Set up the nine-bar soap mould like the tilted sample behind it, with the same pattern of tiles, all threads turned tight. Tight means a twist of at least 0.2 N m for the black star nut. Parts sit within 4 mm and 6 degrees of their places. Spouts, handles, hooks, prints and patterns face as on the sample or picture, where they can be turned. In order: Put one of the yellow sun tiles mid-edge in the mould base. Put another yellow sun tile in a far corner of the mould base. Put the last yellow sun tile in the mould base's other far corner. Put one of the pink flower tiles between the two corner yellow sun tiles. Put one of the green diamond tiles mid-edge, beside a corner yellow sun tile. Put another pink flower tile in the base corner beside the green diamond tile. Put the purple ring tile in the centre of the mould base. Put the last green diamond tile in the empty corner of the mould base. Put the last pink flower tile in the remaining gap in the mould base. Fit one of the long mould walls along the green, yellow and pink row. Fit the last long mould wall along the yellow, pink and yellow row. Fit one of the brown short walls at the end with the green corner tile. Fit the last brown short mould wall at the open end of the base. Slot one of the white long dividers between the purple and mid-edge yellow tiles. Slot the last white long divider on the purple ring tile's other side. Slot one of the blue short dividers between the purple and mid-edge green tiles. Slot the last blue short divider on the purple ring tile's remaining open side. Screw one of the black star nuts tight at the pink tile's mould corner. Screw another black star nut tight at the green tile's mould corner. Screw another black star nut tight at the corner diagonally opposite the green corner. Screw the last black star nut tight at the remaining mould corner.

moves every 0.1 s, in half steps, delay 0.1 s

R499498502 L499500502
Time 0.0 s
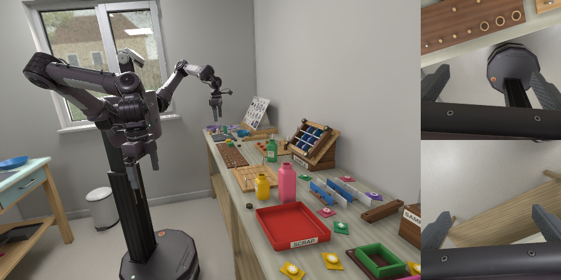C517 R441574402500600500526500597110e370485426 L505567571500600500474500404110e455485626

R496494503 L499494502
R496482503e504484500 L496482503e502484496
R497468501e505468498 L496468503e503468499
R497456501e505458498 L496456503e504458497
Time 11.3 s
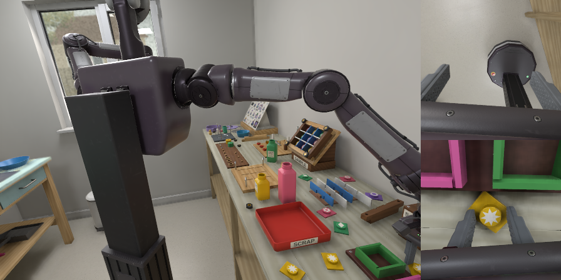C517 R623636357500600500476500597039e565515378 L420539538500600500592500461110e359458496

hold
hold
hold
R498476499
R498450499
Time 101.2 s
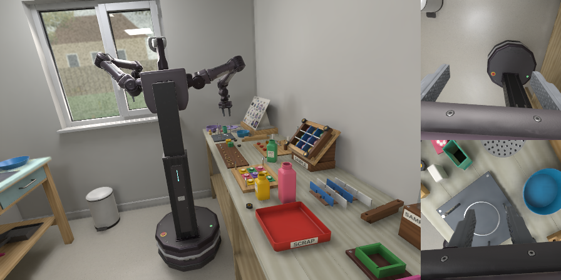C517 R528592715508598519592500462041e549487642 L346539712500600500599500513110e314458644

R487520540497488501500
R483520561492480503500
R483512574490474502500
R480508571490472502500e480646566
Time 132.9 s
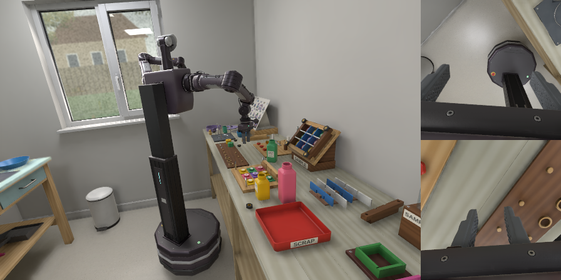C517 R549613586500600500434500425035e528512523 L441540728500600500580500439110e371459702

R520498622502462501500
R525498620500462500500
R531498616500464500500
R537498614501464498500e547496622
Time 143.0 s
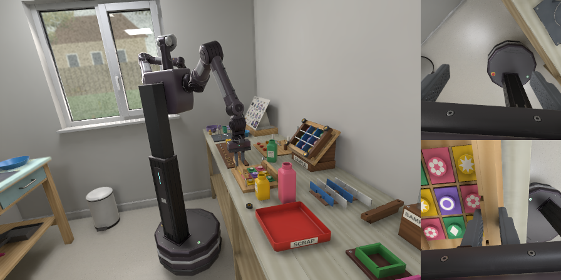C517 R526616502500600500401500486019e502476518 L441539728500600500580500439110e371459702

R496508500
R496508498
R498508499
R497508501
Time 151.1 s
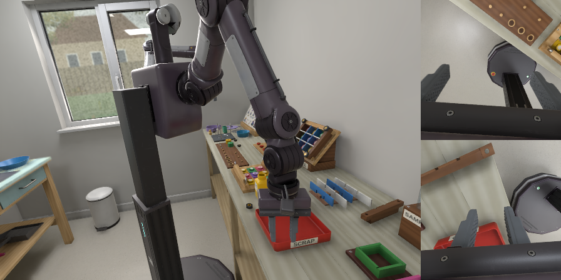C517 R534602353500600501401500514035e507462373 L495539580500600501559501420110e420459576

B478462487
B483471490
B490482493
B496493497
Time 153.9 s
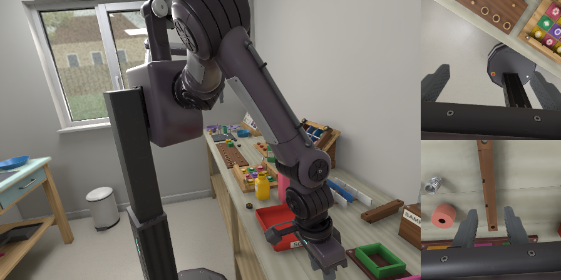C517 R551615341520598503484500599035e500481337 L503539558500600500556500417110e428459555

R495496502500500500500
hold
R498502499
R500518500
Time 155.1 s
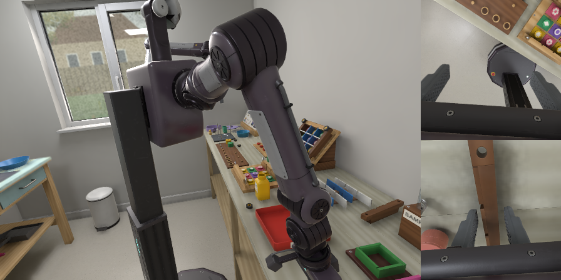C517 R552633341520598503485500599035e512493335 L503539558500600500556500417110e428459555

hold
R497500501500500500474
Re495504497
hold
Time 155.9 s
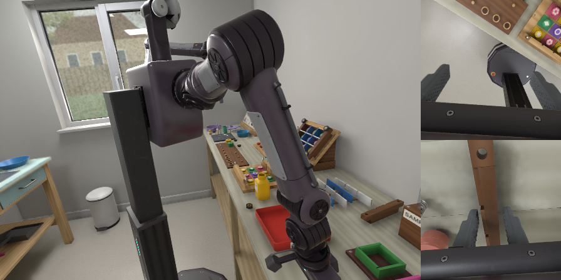C517 R551633341520598503485500599025e511493335 L503539558500600500556500417110e428459555

hold
hold
hold
Re490500497
Re477506493
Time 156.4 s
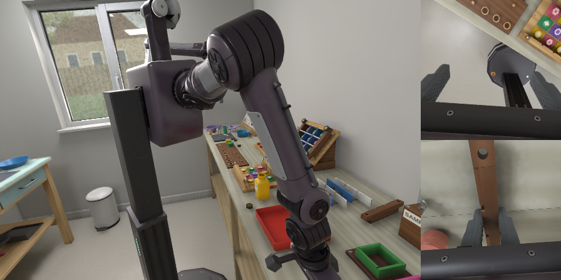C517 R551633341520598503485500599019e511493335 L503539558500600500556500417110e428459555

Re471514490
Re465516489
Re462518490
Re466522492
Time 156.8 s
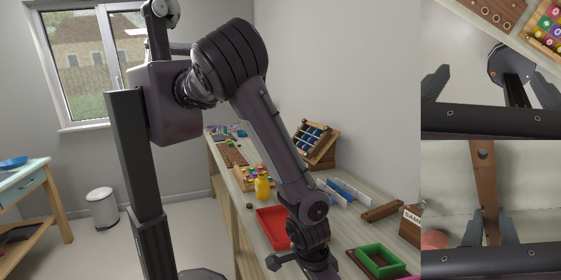C517 R551633341520598503485500599019e505496333 L503539558500600500556500417110e428459555

Re463520493
R498494499e461520494
R497476501e463500497
R499450502
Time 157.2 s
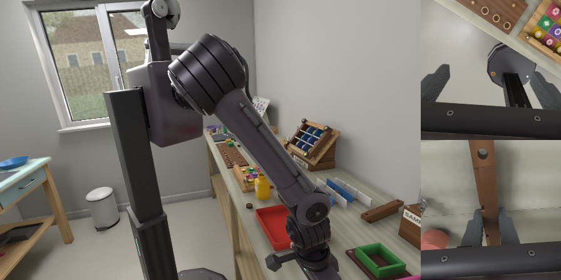C517 R551632341520598503485500599019e497501332 L503539558500600500556500417110e428459555

R500420504500498500500
R504394511501496498500
R509380518500494500500e447444516
R515378528500488500500
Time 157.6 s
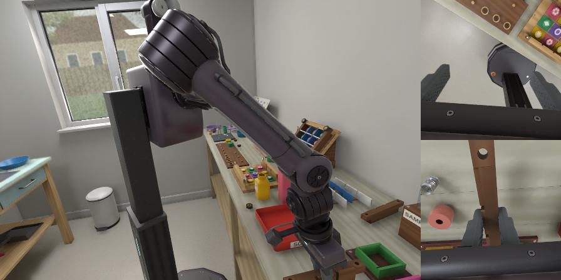C517 R552613342520598503483500599019e487492333 L503539558500600500556500417110e428459555

R528386543500480500500
R538396559500472500500
R547418580500460500500
R552440597502448501500
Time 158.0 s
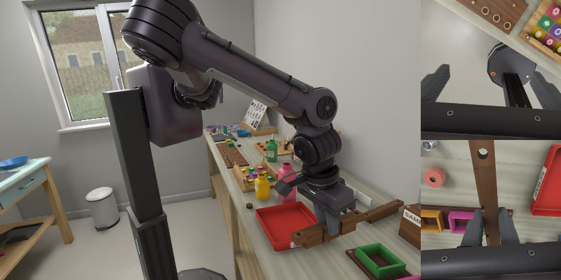C517 R559589353520598506466501594019e482482337 L503539558500600500556500417110e428459555

R552466611502438501500e574514490
R547486617502430501500
R539496618501424498500
R530498614501422498500
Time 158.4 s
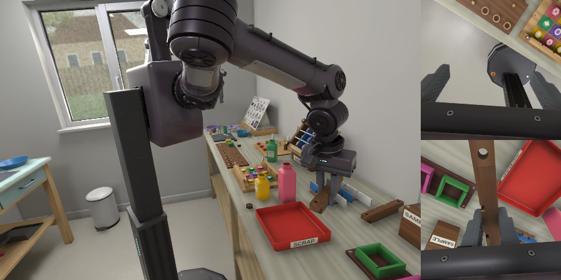C517 R570583377513598515426500567019e497484336 L503539558500600500556500417110e428459555

R522498609500422500500
R514498606500422500500
R506498604503424499500
R501498601503424499500
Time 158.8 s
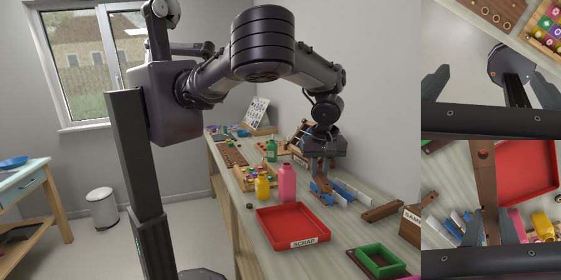C517 R575583401503598520401500513019e518492338 L503539558500600500556500417110e428459555

R495498596500426500500
R491500589500430500500
R492500565500450500500e564560546 Le504500500
R493498537500472500500e538524528
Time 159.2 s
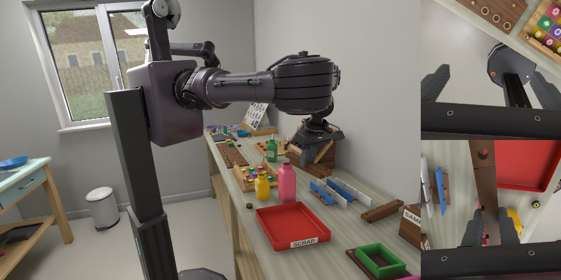C517 R575583421491598520408500461019e538509346 L503539558500600500556500417110e428459555

R493494523501482498500e524502519
R492498516500486500500e521496517 Le506498501
R493500514500488500500e520498514
R496498516501488498500e519502516
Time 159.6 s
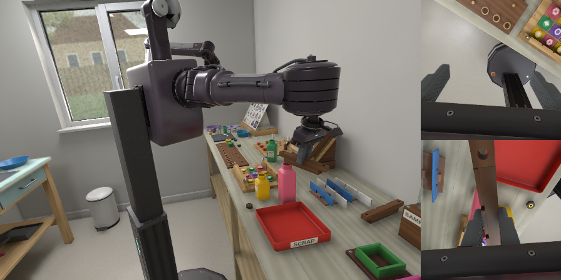C517 R574583426489598518414500449019e543511351 L503539558500600500556500417110e428459556

R494498517500486500500e519500516
R494498517500486500500e520496519 Le506500501
R494498517500488500500e519498516
R494498517500488500500e518498518
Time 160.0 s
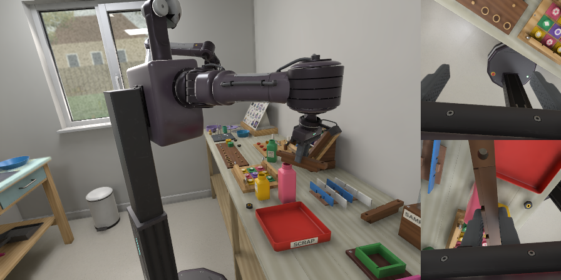C517 R573583430487598517420500440019e546510354 L503540558500600500556500417110e428459556

R494498517500486500500e517496520
R493498523500482500500e523494525
R481498555500460500500e544492555
R468498591501436498500e564476592 Le507498499
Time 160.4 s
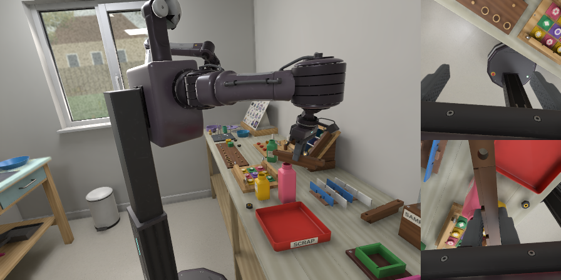C517 R572583435485598515429500430019e550509357 L503539558500600500556500417110e428459555

R458500611501426498500e565456615
R452502615500426500500e556440631
R443514610500432500500e540438639
R440530602501440498500e526462640
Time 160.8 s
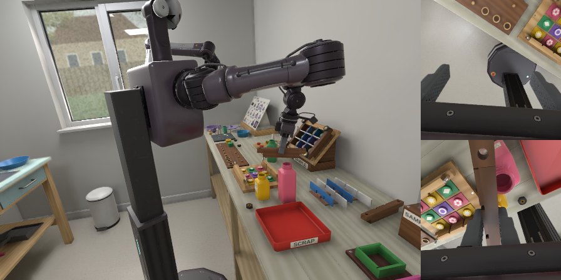C517 R563584459479598504477499403019e563501381 L503540558500600500556500417110e428459555

R444556586503452499500e516500624
R450580569502464501500
R464596549502478501500
R479600528502488501500
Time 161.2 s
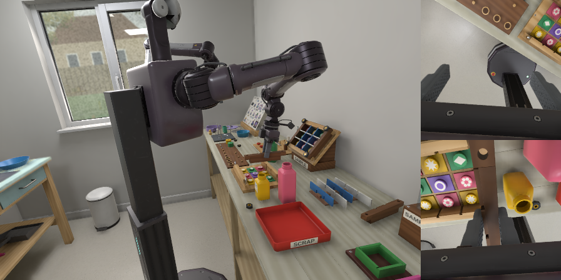C517 R552598477479598497510499401019e567498408 L502540558500600500556500417110e427459555

R488580510
R494552499
R497524496
hold
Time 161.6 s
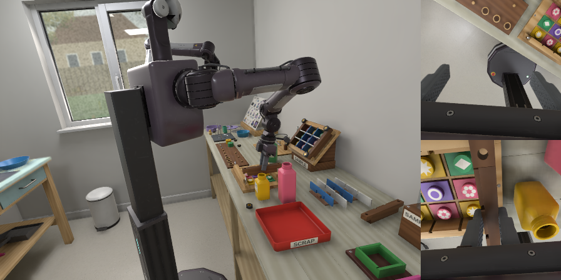C517 R550614479479598497514500401019e567508416 L503540558500600500556500417110e427459555

hold
hold
hold
hold
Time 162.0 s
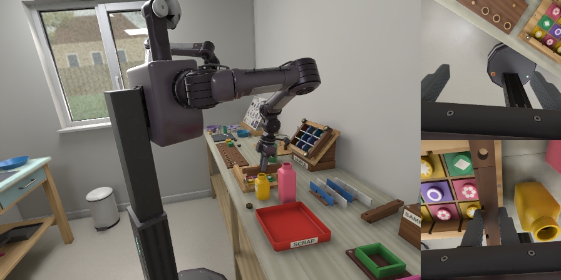C517 R550614479479598497513500401019e567509416 L503540558500600500556500417110e427459555

hold
R500498496
hold
hold
hold
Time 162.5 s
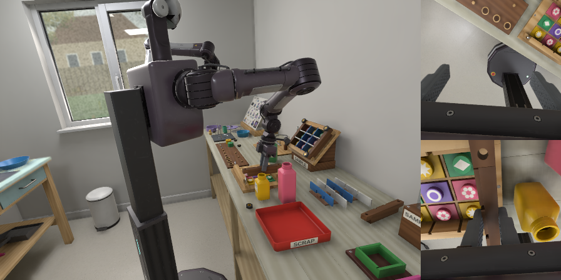C517 R550614479479598497513500401019e567509416 L503540558500600500556500417110e427459555

hold
R500502500501500498500
R499506502
R498508499
R499508497
R499510497
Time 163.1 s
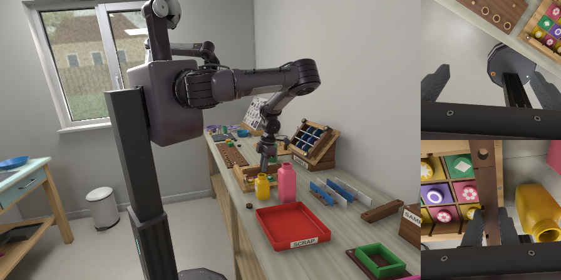C517 R550615480480598497513500401019e567509417 L503540558500600500556500417110e427459555

R498510499
R498510499
R499508497
R499508497
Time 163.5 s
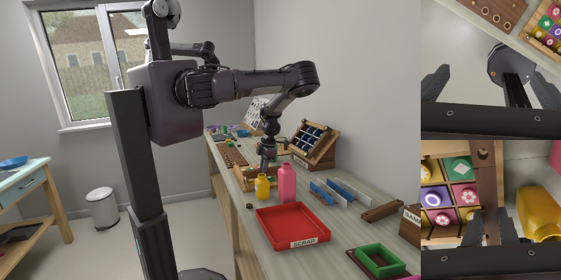C517 R550617480480598497513500401019e567511417 L503540558500600500556500417110e427459555

R499510497
R497510496
R497510496
R499508497
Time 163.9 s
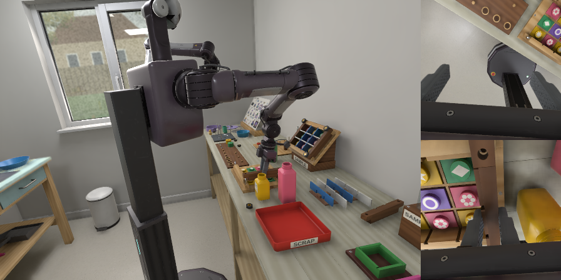C517 R550620479480598497513500401019e567512418 L503540558500600500556500417110e427459555

R498508499
R498510499
R499510497
R499510497
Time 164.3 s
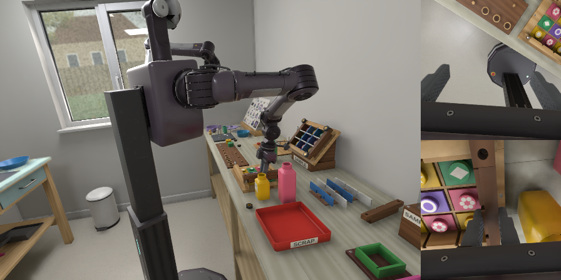C517 R550622480480598497513500401019e566513419 L503540558500600500556500417110e427459555

R498508499
R498508499
R499508497
R500510496
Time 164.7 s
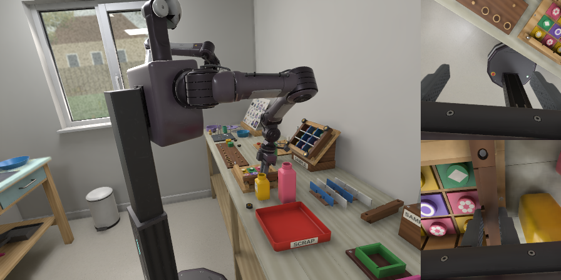C517 R550625480480598497513500401019e566515419 L503540558500600500556500417110e427459555

R499510497
R497510496
R497510496
R499508497
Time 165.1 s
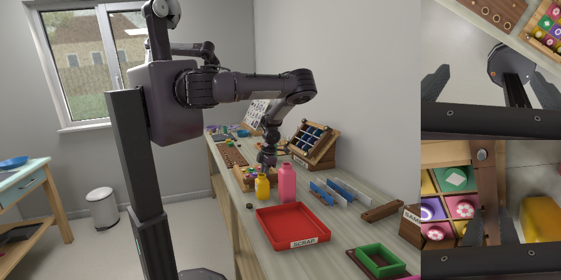C517 R550627479480598497513500401019e566516420 L503540558500600500556500417110e427459555

R499506497
hold
R499502497
hold
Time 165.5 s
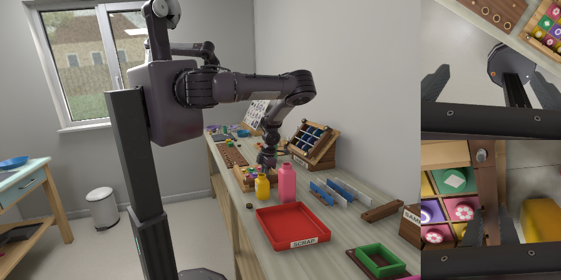C517 R550628479480598497513500401019e566517420 L502539558500600500556500417110e427459555

hold
R499500497500500500517
hold
R499498497
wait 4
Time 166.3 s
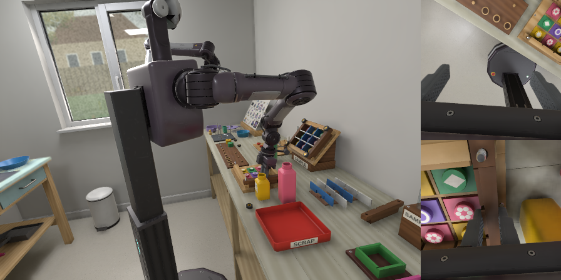C517 R550628479480598497514500401019e566517420 L503540558500600500556500417110e427459555

hold
hold
hold
R499482497
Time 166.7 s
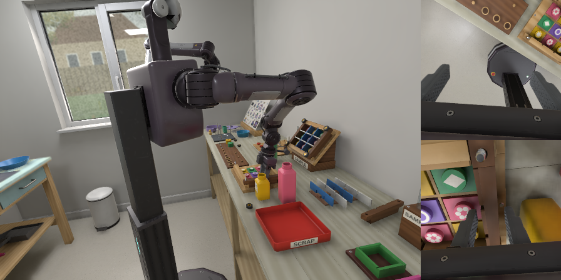C517 R550628479480598497513500401036e566517420 L503540558500600500556500417110e427459555

R499460497
R498436499
R498418499
R499412497
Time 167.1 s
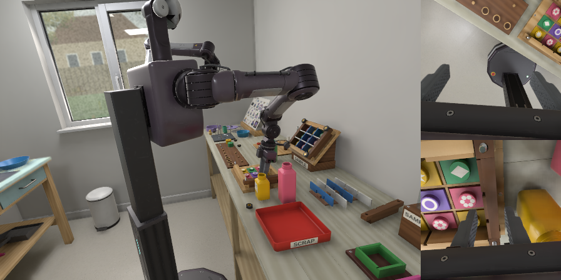C517 R550618479480598497513500401036e567513418 L503540558500600500556500417110e427459555

R499418497
R497436496
R499460497
R498480499
